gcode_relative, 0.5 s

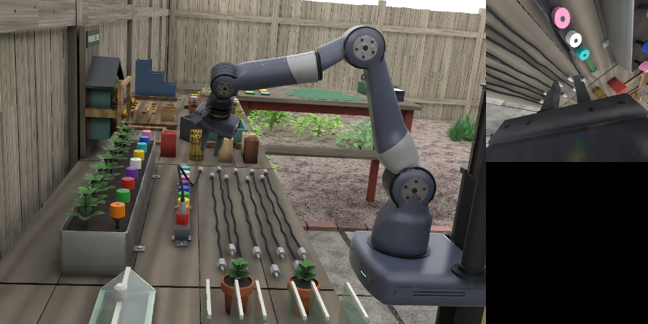R 559 -162 120, 10 -45 -89, 91 -33 26, 29. Base. Camera 626 1259 472, -11 -96 -26, -99 9 7

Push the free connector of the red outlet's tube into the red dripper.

G91 G1 X16.7 Y-92.5 Z-34.4 A-13.9 B17.3 C11.4 S29.2
